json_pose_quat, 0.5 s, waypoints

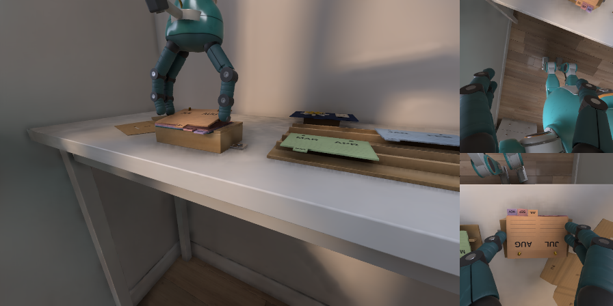R 454 143 60, -14 6 -99, 21 98 2, 96, tips 0 -59 146, 12 53 146, -12 55 147. L 261 252 204, 0 0 -100, 0 -100 0, 126, tips 0 75 145, 12 -74 147, -12 -74 147. Base. Camera 185 20 92, 91 20 -35, 22 -98 0
{"right": {"position": [0.454, 0.143, 0.060], "rotation": [0.075, -0.103, -0.992, -0.020], "gripper": 0.096, "thumb": [0.000, -0.059, 0.146], "index": [0.012, 0.053, 0.146], "middle": [-0.012, 0.055, 0.147]}, "left": {"position": [0.261, 0.252, 0.204], "rotation": [0.001, 1.000, 0.000, 0.000], "gripper": 0.126, "thumb": [0.000, 0.075, 0.145], "index": [0.012, -0.074, 0.147], "middle": [-0.012, -0.074, 0.147]}, "base": [0.000, 0.000, 0.000]}

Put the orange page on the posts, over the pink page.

{"right": {"position": [0.454, 0.140, 0.060], "rotation": [0.073, -0.100, -0.992, -0.016], "gripper": 0.101, "thumb": [0.000, -0.061, 0.145], "index": [0.012, 0.060, 0.147], "middle": [-0.012, 0.060, 0.147]}}
